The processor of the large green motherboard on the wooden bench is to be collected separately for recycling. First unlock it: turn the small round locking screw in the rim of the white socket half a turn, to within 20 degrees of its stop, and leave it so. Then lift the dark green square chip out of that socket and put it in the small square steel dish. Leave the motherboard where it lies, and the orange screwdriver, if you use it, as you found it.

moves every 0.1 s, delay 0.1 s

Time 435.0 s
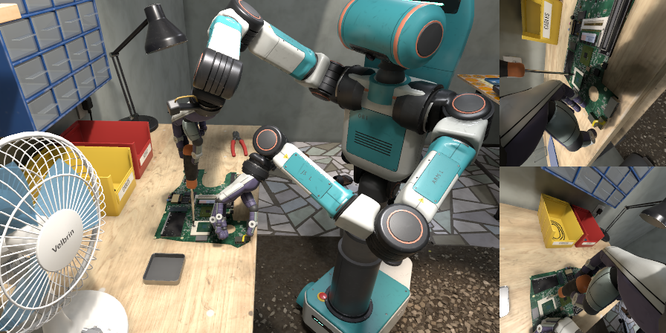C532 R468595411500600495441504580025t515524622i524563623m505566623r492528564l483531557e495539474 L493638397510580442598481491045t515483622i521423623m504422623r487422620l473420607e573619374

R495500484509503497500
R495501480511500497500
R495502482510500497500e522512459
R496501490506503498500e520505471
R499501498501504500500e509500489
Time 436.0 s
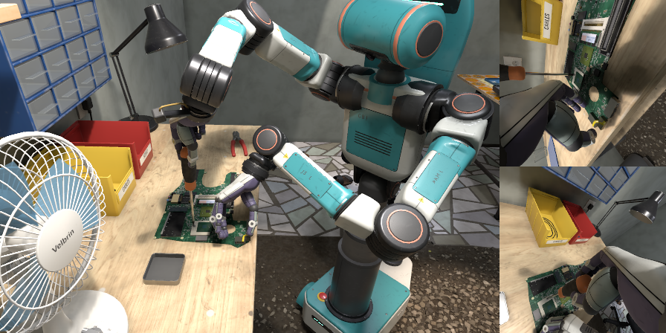C532 R467595409500600498449502586025t515524622i524562623m505566623r492528564l483531557e500539465 L493638397510580442598481491045t515483622i521423623m504422623r487422620l473420607e573619374

R500501504498489500500
R498500501500486500500
R498500500500485500500
R498501500500485500500
R498501500500486500500e499496510
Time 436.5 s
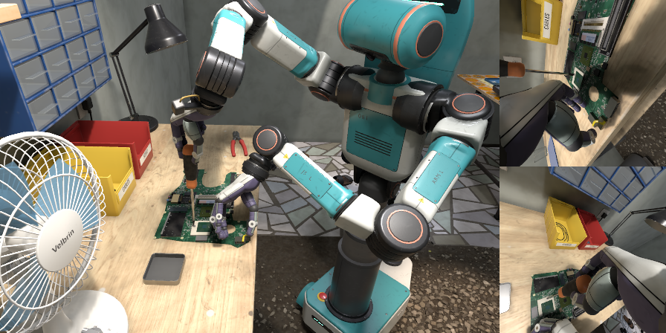C532 R467595411500600494431504572025t515524622i524563623m505566623r492528564l483531557e497535475 L493639397510581442598481491045t515483622i521423623m504422623r487422620l473420607e573619374

R498500500500488500500
R498500500501490500500
R498500499502492500500
R499500496502494500500i498491498m500489495
R501500493503501500500
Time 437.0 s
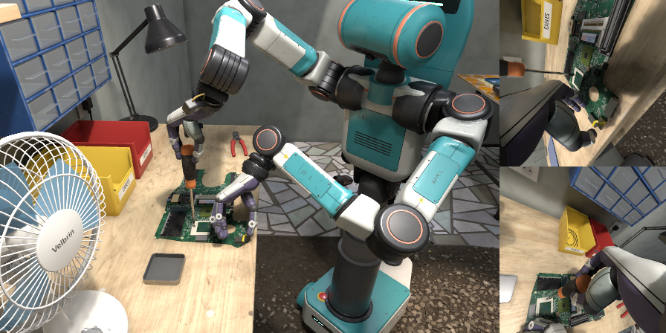C532 R466595411501600496418503557025t515524622i524563623m505566623r492528564l483531557e496534479 L493638397510580442598481491045t515483622i521423623m504422623r487422620l473420607e573619374

R501500491505507500500
R501500492505506500500
R501500494504502500500
hold
R500500500
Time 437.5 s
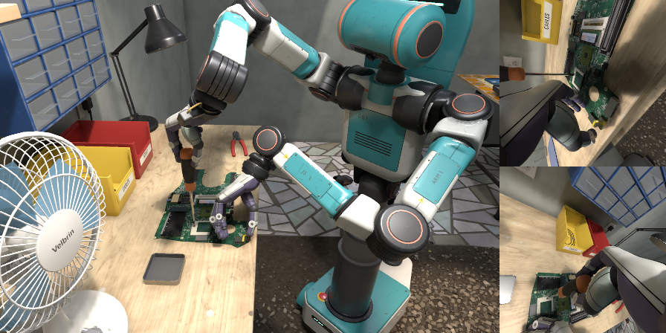C532 R467595407502600503421499562025t515524622i523563623m506566622r492528564l483531557e499536471 L493638397510580442598481491045t515483622i521423623m504422623r487422620l473420607e573619374

hold
hold
R499500509495500500500
R499501516491501500500
R500501513493506500500
R502501504498512500500t501521494
